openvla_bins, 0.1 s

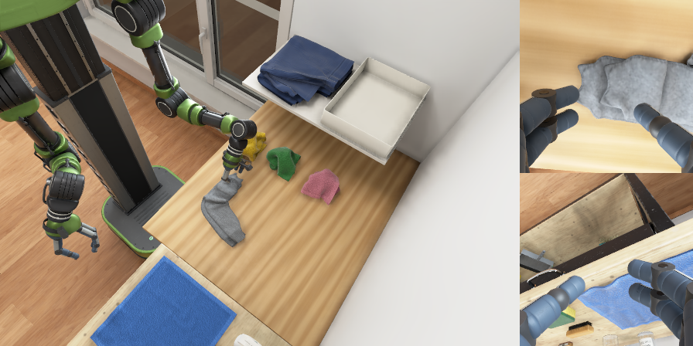R -536 237 1006, 20 77 61, 86 -43 27, 37, tips 0 -27 146, 12 27 146, -12 27 146. L -108 6 1356, -5 52 86, -58 68 -44, 48, tips 0 33 146, 12 -32 147, -12 -32 147. Base. Camera 1241, 5 -52 -85

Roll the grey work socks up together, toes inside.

128 128 128 128 128 128 75 128 128 128 128 128 128 128 128 128 127 130 129 128 128 128 85 128 123 128 128 132 128 128 132 128 128 128 128
